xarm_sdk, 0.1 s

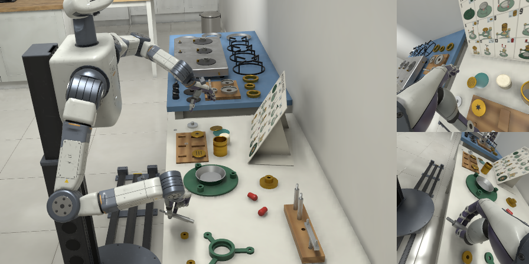R 304 -266 63, -17 5 -98, 29 96 0, 10, tips 15 33 125, 23 58 125, 6 58 126, -9 41 57, -21 41 52. L 441 355 172, 0 0 -100, -70 -71 0, 96, tips 15 28 114, 21 -122 114, 4 -123 115, -12 -122 112, -29 -119 91. Base. Camera 390 -1559 1047, 1 89 -47, 100 -4 -4
right.set_servo_cartesian([303.9, -266.4, 62.9, 180.0, -10.0, 162.9])
right.set_gripper_position(93)
right.move_thumb(15.1, 32.8, 124.6)
right.move_index(23.4, 58.4, 125.0)
right.move_middle(5.9, 58.2, 125.9)
right.move_ring(-9.4, 40.8, 57.3)
right.move_little(-21.4, 40.9, 52.4)
left.set_servo_cartesian([441.3, 355.1, 172.2, -180.0, 0.2, -44.5])
left.set_gripper_position(850)
left.move_thumb(15.3, 28.4, 113.6)
left.move_index(20.8, -121.7, 113.9)
left.move_middle(3.5, -122.9, 114.7)
left.move_ring(-12.3, -122.4, 111.5)
left.move_little(-28.6, -118.6, 90.8)
base.move(0.0, 0.0, 0.0)

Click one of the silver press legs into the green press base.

right.set_servo_cartesian([330.1, -224.2, 94.6, 179.1, -27.4, 157.5])
right.set_gripper_position(1)
right.move_thumb(17.0, 53.3, 117.3)
right.move_index(21.8, 50.7, 122.5)
right.move_middle(5.4, 47.8, 120.7)
right.move_ring(-10.0, 41.3, 56.8)
right.move_little(-21.4, 41.7, 50.7)
left.set_servo_cartesian([442.0, 355.4, 171.3, -180.1, 0.2, -44.5])
left.move_thumb(15.4, 28.5, 113.5)
left.move_index(20.9, -121.3, 113.9)
left.move_middle(3.6, -122.9, 113.8)
left.move_ring(-12.3, -122.6, 111.5)
left.move_little(-28.3, -119.4, 89.9)
base.move(-0.1, 0.1, 0.0)
